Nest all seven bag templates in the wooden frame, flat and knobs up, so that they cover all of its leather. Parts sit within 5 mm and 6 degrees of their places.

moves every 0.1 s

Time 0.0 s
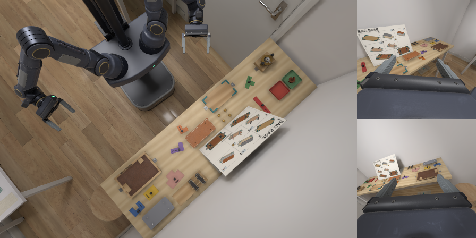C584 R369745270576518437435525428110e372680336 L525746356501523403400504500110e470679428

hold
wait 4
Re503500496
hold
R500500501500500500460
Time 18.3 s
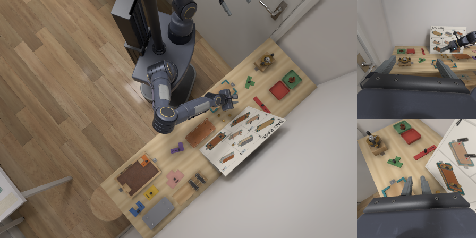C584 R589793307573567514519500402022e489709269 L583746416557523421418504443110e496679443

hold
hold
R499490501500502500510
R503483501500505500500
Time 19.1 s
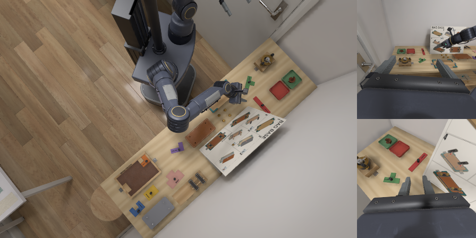C584 R603787309573567489484500401032e503713270 L583746416557523421418504443110e496679443

R534498507499530499500
R532499507499530499500
R530501506499529499500
R529503504499529499500e553521534
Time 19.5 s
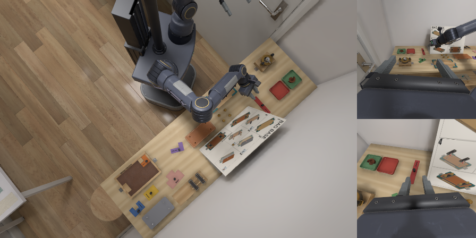C584 R617787312562566457443500418032e528720281 L583746416557523421418504443110e496679443

R530505503499529499500e551525539
R530509501499529499500e546527542
R528515498499529499500
R525521494499527499500
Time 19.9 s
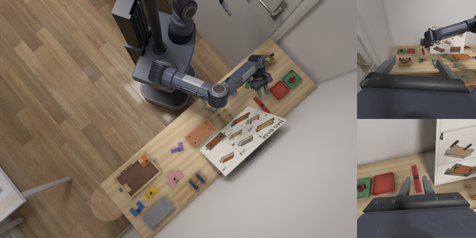C584 R630793312538565434413500450032e549731299 L583746417557523421418504443110e496679443

R518525490499523500500
R512525487499519500500
R507522488499512499500
R503516491500504499500
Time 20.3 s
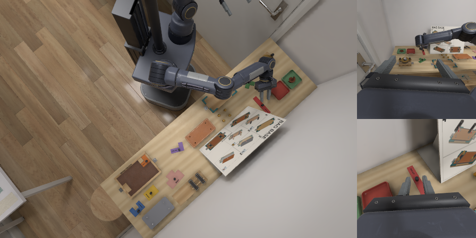C584 R635802308522564426404500471032e558744312 L583746417557523421418504443110e496679443

R500508494500501499500
hold
hold
R501505496
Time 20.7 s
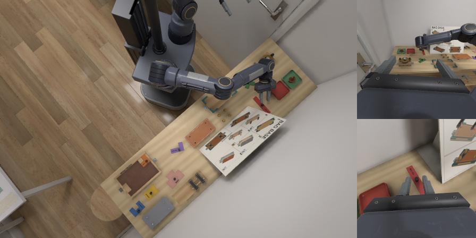C584 R636805306522564426404500472032e558746311 L583746417557523421418504443110e496679443

R503512491
R503517489
R502518490
R501515493
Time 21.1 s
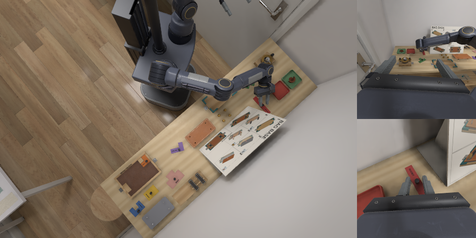C584 R637811302521564426404500472032e559750311 L583746417557523421418504443110e496679443

R500511495
hold
R499501499
R499500500500500500468
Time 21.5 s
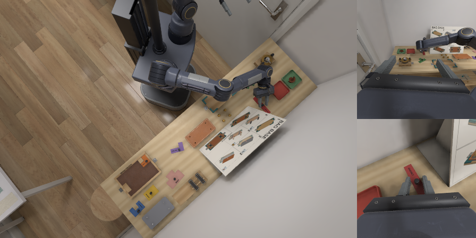C584 R638815301522564426404500472032e559752311 L583746417557523421418504443110e496679443

hold
hold
hold
hold
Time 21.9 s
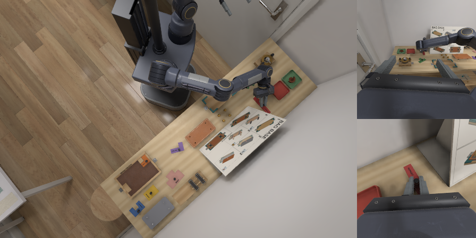C584 R638815301521564426404500472013e559752311 L583746417557523421418504443110e496679443

hold
hold
hold
R499489499 L508501497500500500460
R499478500500499500500 L519504494501500500460
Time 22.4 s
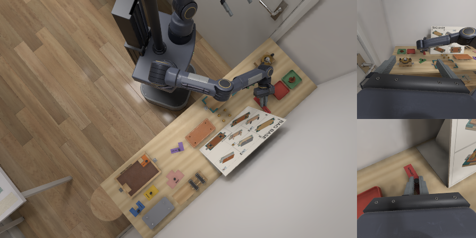C584 R638812301522564426404500472013e559751311 L586746416557523421418504443110e497679445

R499463501500495500500 L533508489503500502460
R497453501500492500500 L543511485504500504500
R494445502500489500500 L549513480506499505500
R490441505500486500500 L553515475508499506460
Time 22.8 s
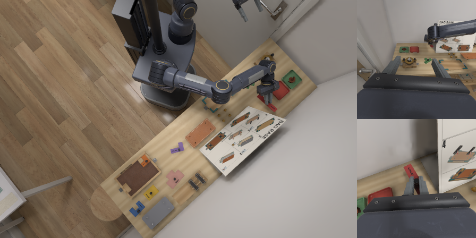C584 R636791302532564430409500458013e554738305 L606752408554533423418503443077e513680454

R481443509500484500500 L550517470509499506460
R472452512500483500500e468463474 L543518465509498507462
R461470516500482501500 L529519456509498507500
R451490517501482501500 L514519450510499507500
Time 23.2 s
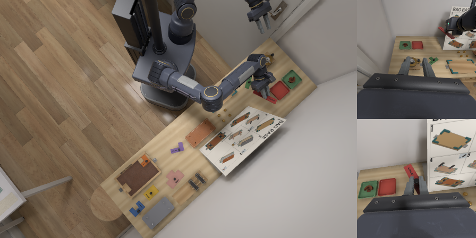C584 R625774307547564439421500439013e539720293 L622760394551546428418502443032e533685460

R445503507501481501500 L494518447509499507500
R445510493501481501500e447482464 L478517448508499506500
R446513482501480501500e437484463 L472522448507499505500
R448514476501480501500e428483469 L475528450506499504500
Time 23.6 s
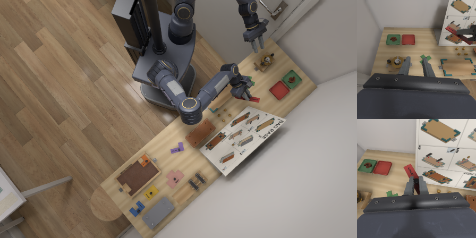C584 R599778304564564458446500416013e515711278 L614770368547561436418501442032e544686454

R452513473501481500500e425483480 L483536456504499503500
R455512472500481500500e424479494 L490540461502499502500
R457512472500482500500e429478507 L499541468501499502500
R459511473500483500500e437482513 L503540472
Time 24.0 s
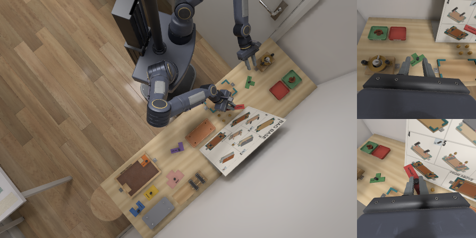C584 R580783292573564478471500404013e483702275 L612788351545565438419501441032e567700449

R462510473500485500500e447489513 L505536478500500501500
R462510472501486500500e452497510 L506532484501500501500
R461510471501486500500 L506527488
R459511467500486500500 L505521491
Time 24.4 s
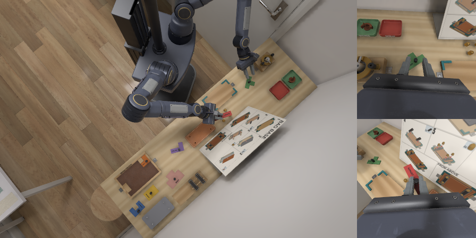C584 R563788279576564495494500400013e460699280 L614802344544566439419500441032e581715443

R460511468500488500500 L504513495
R465509472500491500500 L502506498500499500500
R471508476500493500500 L500502500
R480505483500495500500
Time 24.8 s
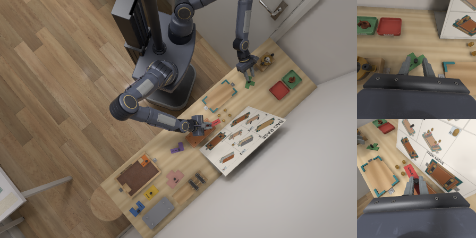C584 R550791268576564505506500400013e448703281 L615804343545566439419500441032e584719441

R487503489500497500500
R493501496
hold
hold
